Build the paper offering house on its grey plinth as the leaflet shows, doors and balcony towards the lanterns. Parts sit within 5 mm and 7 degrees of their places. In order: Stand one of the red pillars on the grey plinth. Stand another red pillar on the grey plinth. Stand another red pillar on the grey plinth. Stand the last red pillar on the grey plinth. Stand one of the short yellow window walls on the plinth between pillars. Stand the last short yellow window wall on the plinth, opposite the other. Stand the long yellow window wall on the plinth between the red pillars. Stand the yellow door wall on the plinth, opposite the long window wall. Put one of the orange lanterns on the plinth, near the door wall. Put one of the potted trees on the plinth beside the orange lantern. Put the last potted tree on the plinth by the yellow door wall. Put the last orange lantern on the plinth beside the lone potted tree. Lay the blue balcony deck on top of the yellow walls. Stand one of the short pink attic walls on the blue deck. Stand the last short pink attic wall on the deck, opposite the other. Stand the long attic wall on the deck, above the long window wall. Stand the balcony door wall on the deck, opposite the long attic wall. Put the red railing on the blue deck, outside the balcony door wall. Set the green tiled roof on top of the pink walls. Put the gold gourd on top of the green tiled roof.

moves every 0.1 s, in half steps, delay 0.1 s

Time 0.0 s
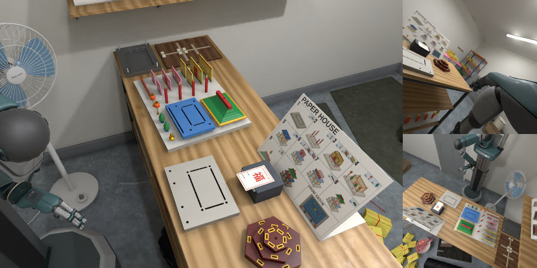C546 R412692349544588482578452460096t515488623i524605624m506606625e421596340

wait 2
Ri501500500
Ri502500500m501500500
Rm502500500
Rm502500500
hold
Ri501500500
hold
Rt500501500i500499500m500499500
R511500497t500511501i500485501m500488500
R531502492501498504500t500512501i500485501
R559502486501496507500t500515501i500487500m500488500
R585498480504494510500t500513500i500489500m500488500
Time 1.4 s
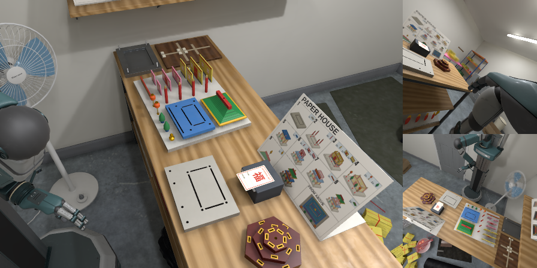C546 R416693348543589484580454461080t515499624i524591625m506596625e423590341

R600492479504494510500t500512500i500488500m500488500
R605484480504492513500t500512500i500488500m500488500
R605472483504492513500t500511500i500488500m500488500
R605462486504492513500t500510500i500488500m500488500
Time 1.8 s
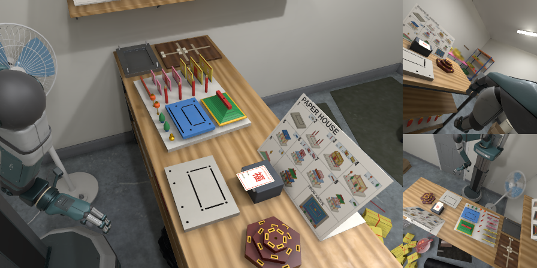C546 R438691343536592488585462464051t515513624i524577625m506581625e426569344

R600452490503492511500t500509500i500490500m500488500
R596444495503492511500t500509500m500495500
R591436497504492513500t500503500m500495500
R585430503504492513500t500504500m500496500
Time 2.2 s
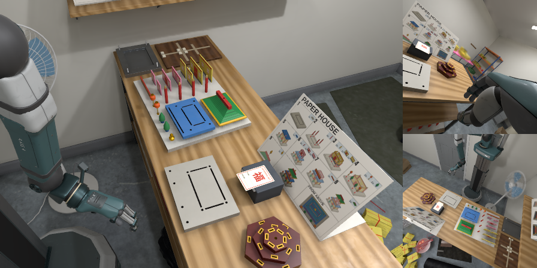C546 R459681342529595492590470468028t515525625i524566625m506569626e423548350

R578422507503492511500t500502499i500498499m500498499
R571416509503492511500t501510498i500495499m500496498
R562410511503494511500t500504499i500498499m500498499
R555406516503494511500t500508498i499497499m500495499
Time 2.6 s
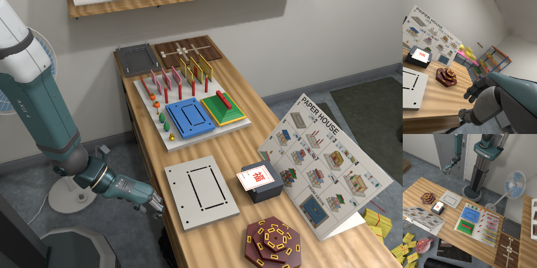C546 R474664343520598495594479472018t516530623i524563625m506565624e416530356

R547402519503492511500t499497501i500503501m500502501
R538400521501492510500m500502501
R532396524501494510500
R527396524503494511500
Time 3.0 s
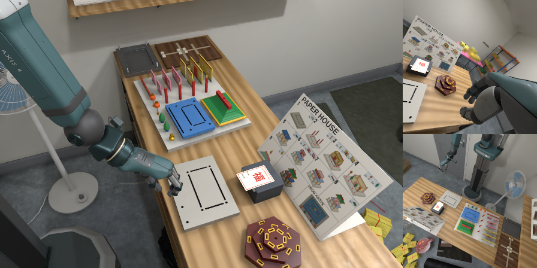C546 R484643347513599498596487477020t515530624i524565625m506565625e405515361

R518396524501494510500
R511394525501494510500
R504394527501494510500
R494398528501494510500
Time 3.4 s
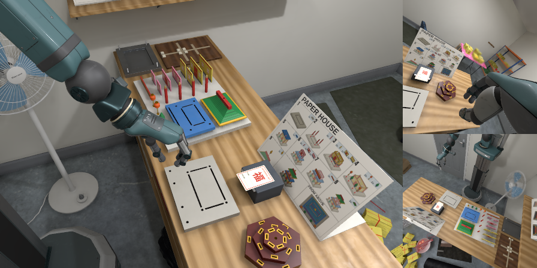C546 R487620352506600499598494481022t515529624i524565625m506565625e393504366

R493414524500494508500
R493438518501496507500
R497464511
R501486504
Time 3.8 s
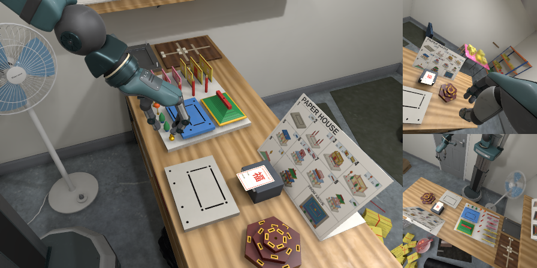C546 R485603357500600500599500484022t515529624i524565625m506565625e385499369

hold
hold
hold
R500502500
R500508500e500508500
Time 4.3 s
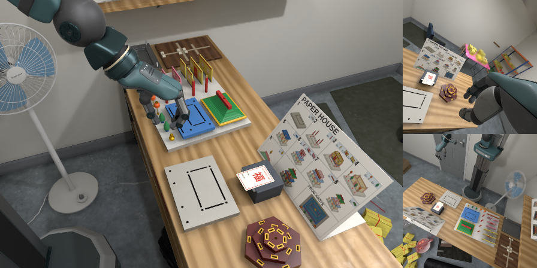C546 R485603357500600500599500484022t515529624i524565625m506565625e385499369

R500516500e500516500
R500522500e500524500
R500528500e500530500
R500536500e500538500
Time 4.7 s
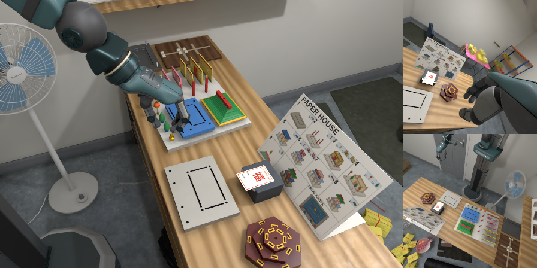C546 R485607357500600500599500484022t515529624i524565625m506565625e385504369

R500544500e501542499
R500550500e504544499
R500550500e506544500
R500544500e503542500
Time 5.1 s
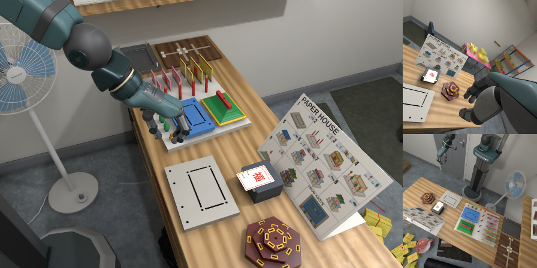C546 R485617357500600500599500484022t515529624i524565625m506565625e386513368

R500540500e500540500
R500540500e500540500
R500540500e500540500
R500538500e500540500
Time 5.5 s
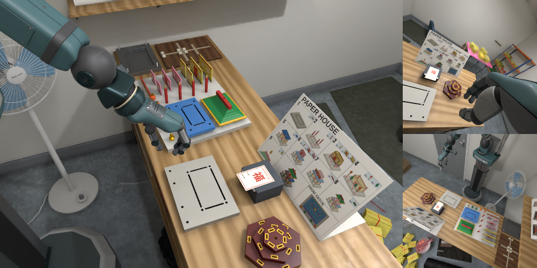C546 R485626357500600500599500484022t515529624i524565625m506565625e386522368

R500536500e497540500
R500540500e500542500
R500544500e501542499
R500544500e500542500
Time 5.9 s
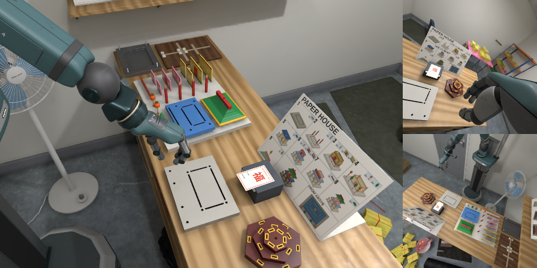C546 R485634357500600500599500484022t515529624i524565625m506565625e386531369

R500540500e497542500
R499542499e500542500
R499540499e500540500
R500540500e500540500
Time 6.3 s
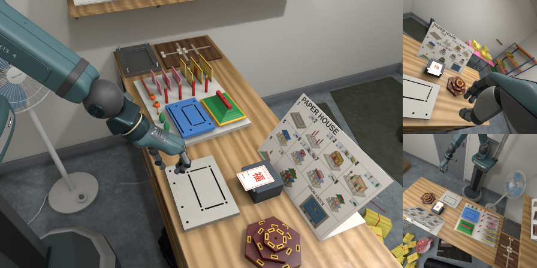C546 R485643357500600500599500484022t515529624i524565625m506565625e386540368

R500540500e500540500
R500540500e500540500
R500538500e500540500
R500540500e500540500
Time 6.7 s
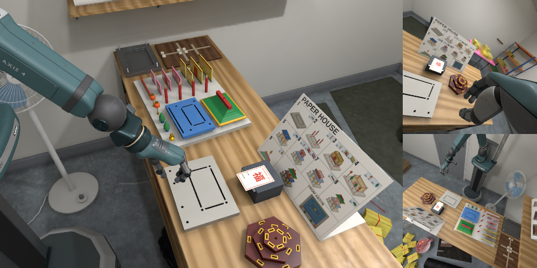C546 R485652357500600500599500484022t515529624i524565625m506565625e386548368

R500540500e500540500
R500538500e500540500
R500540500e500540500
R500538500e500540500
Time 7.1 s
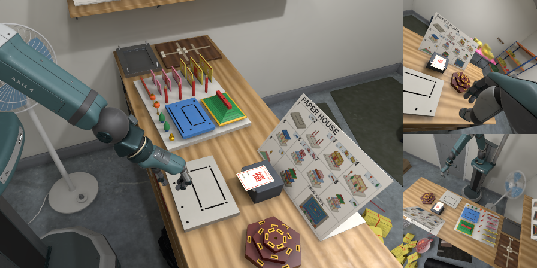C546 R485660357500600500599500484022t515529624i524565625m506565625e386557368

R500540500e500540500
R500538500e500540500
R500542500e500540500
R500542500e500542500
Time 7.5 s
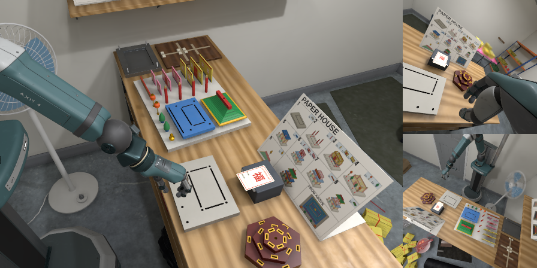C546 R485669357500600500599500484022t515529624i524565625m506565625e386566368

R500542500e500542500
R500540500e500542500
R500540500e500542500
R500540500e499542501
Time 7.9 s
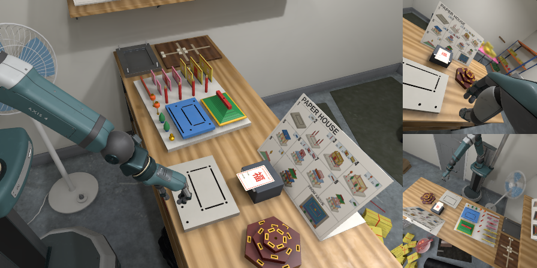C546 R485678357500600500599500484022t515529624i524565625m506565625e386575369

R500534500e496540501
R500526500e493536501
R499520499e496526501
R500514500e500514500
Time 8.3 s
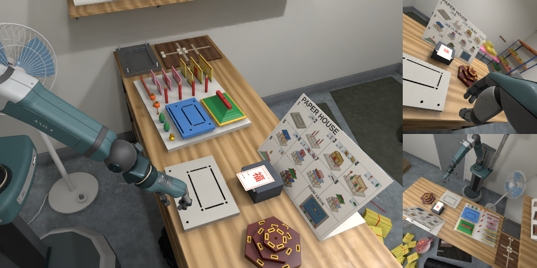C546 R485685357500600500599500484022t515529624i524565625m506565625e385582369

hold
hold
hold
hold
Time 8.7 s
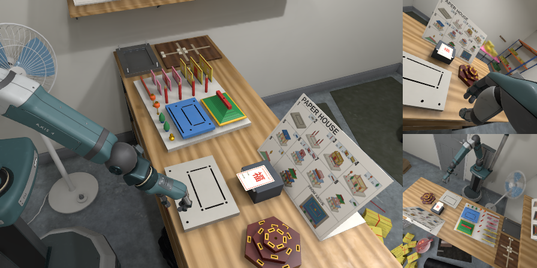C546 R485686357500600500599500484022t515529624i524565625m506565625e385583369

B501500503
B503500510
B507500520
B510500529
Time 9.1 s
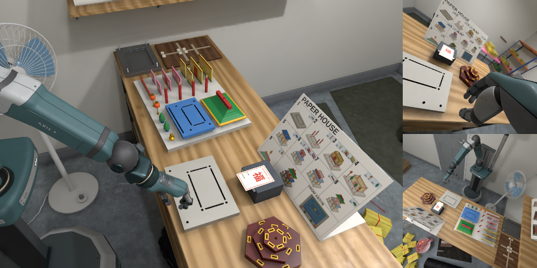C546 R487686362500600500599500487022t515529624i524565625m506565625e386583370

B514500539
R500500500 B517501548
R500500503 B519501556
B521501562
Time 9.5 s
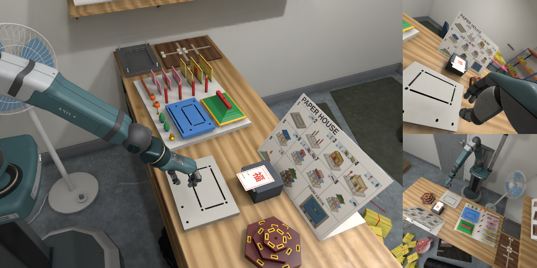C546 R494686385500600500600500501022t515529624i524565625m506565625e393583379

B524502568
B526502574
B527502577
B528502579
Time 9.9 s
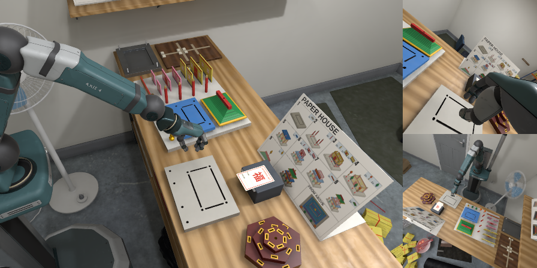C546 R498686422500600500597500523022t515529624i524565625m506565625e400583395

R499500501500498500500 B528502581
B529502582
B528502581
R500500500500500500500 B528502579
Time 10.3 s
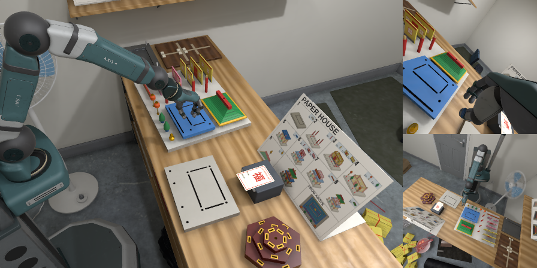C546 R493686464500600500589500546022t515529624i524565625m506565625e405583414

B526502576
B525502571
B523502566
B521502559
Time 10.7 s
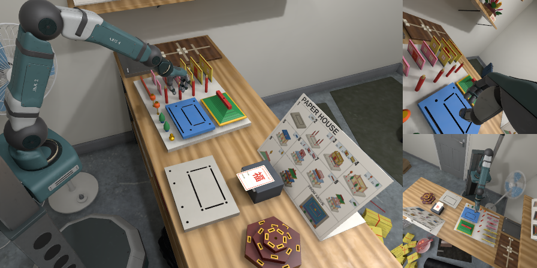C546 R480686499500600500577500564022t515529624i524565625m506565625e404583432

R500500500 B518501551
B515501542
R501500499 B512501534
B509501525
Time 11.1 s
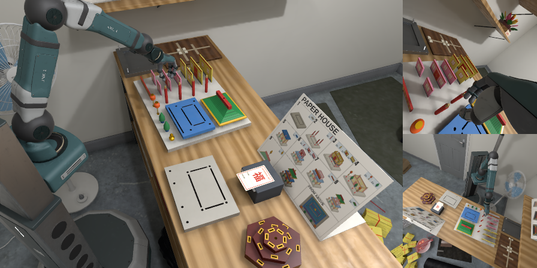C546 R468686519500600500568500574022t515529624i524565625m506565625e402583443

B505501515
R501498499
hold
hold
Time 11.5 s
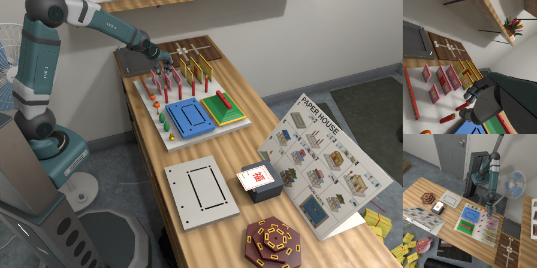C546 R466686523500600500566500575022t515529624i524565625m506565625e402583444

hold
R503516494500502500500 B500500500
R504536487
R503558486500502500500
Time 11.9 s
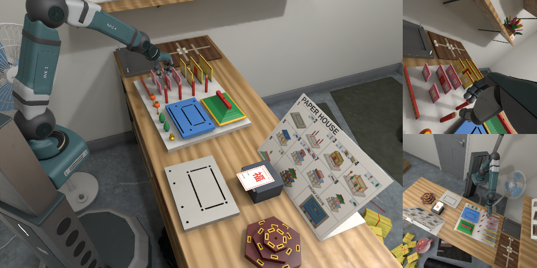C546 R466690522500600500566500575022t515529624i524565625m506565625e403583445

R503574486500502500500
R503582492500502500500
R503582497
R501576499
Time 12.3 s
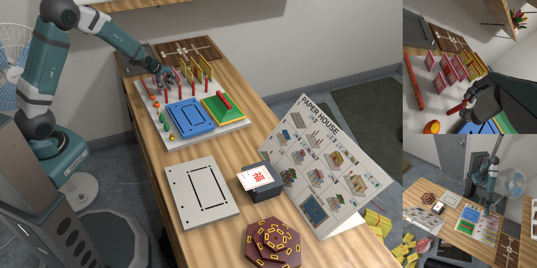C546 R467706520500600500567500574022t515529624i524565625m506565625e410589452

R499566499
R499550499
R500534500
R500516500
